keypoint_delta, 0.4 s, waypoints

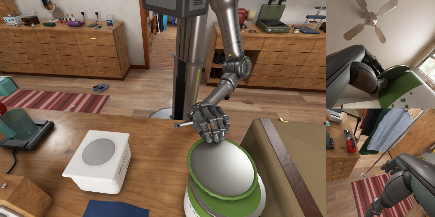R -635 47 1078, 0 100 0, -79 0 -62, 114, tips 18 -13 147, 25 124 148, 5 125 149, -15 125 145, -33 123 122. L 131 367 277, 11 -2 -99, 17 99 0, 12, tips 18 -41 148, 24 -72 149, 4 -69 149, -15 -67 144, -33 -68 130. Camera 556, -1 66 75, 100 1 0

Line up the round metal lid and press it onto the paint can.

R500500501 L495471540502585519501522491t500518501i501484501m500481501r501482501l500479500
